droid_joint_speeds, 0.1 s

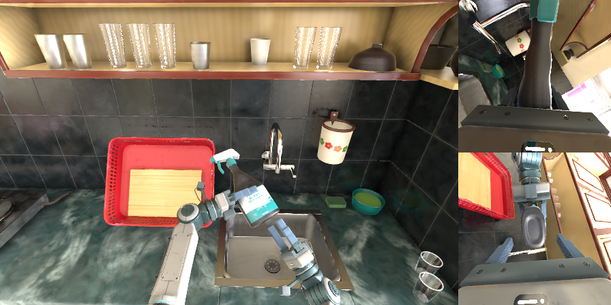R joints 10 0 82 130 -46 -45, 666 -124 412, 68 55 49, -54 -9 84, 92. L joints 33 -10 67 87 -61 154, 751 -51 473, 39 -90 17, -54 -8 84, 55. Torso joints 940. Head 2 29. Camera 148 3 960, 87 3 -49, 3 -100 0

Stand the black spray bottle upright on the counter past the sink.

[0.00, -0.01, 0.00, -0.02, 0.00, 0.00, 0.16, 0.00, 0.00, 0.00, 0.00, 0.00, 0.00, 0.56, 0.000, 0.00, 0.00]
